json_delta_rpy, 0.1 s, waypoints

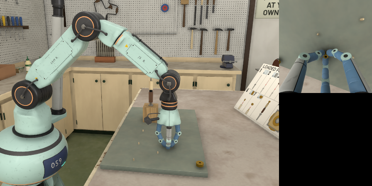R 531 97 953, 0 0 -100, -30 95 0, 8, tips 0 -11 146, 10 6 146, -12 7 146. Base. Camera 753 -739 1397, -36 89 -27, 93 38 0

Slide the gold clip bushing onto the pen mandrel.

{"arm": {"position": {"x": 0.0, "y": 0.2, "z": 0.7}, "grip": 0.00, "thumb": {"thumb_x": 0.0, "thumb_y": 4.5, "thumb_z": -1.5}, "index": {"index_x": -5.9, "index_y": -2.2, "index_z": -3.0}, "middle": {"middle_x": 6.8, "middle_y": -3.6, "middle_z": -3.8}}, "base": {"forward": 0.2, "left": 0.6, "turn_left": 0.0}}
